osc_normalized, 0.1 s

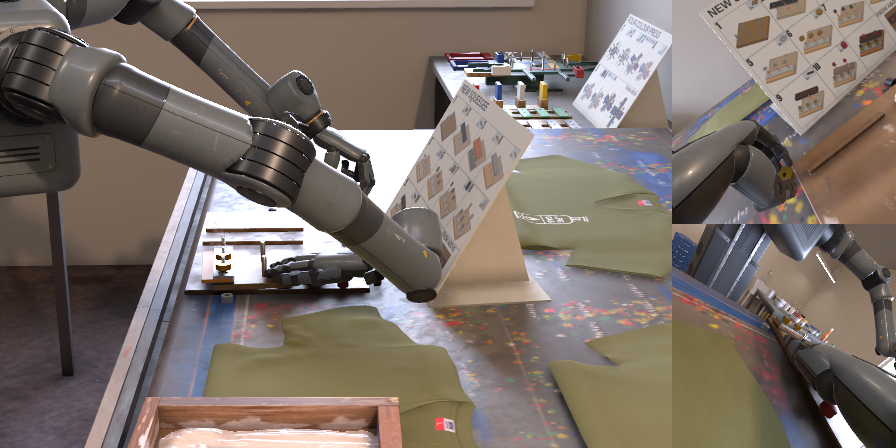R 480 -104 -24, -18 26 -95, -54 78 32, 28, tips 58 103 74, 33 143 96, 6 153 101, -22 144 97. L 679 273 33, -3 -9 -100, -91 41 0, 16, tips 17 -30 123, 25 -62 124, 6 -63 124, -13 -42 58. Base. Camera -84 -1615 657, 35 88 -32, 93 -37 0

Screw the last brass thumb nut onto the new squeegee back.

[0.000, 0.000, 0.000, 0.000, 0.000, 0.000, 0.43, 0.000, 0.000, 0.000, 0.000, 0.000, 0.000, 0.000, 0.008, 0.002, 0.000, 0.000, 0.000, -0.096, -0.071, 0.058, 0.010, -0.018, -0.254, 0.99, 0.000, 0.000, 0.000, 0.000, 0.000, 0.000, 0.000, 0.000, 0.000, 0.000, 0.000, 0.000, 0.000, 0.000, 0.000]
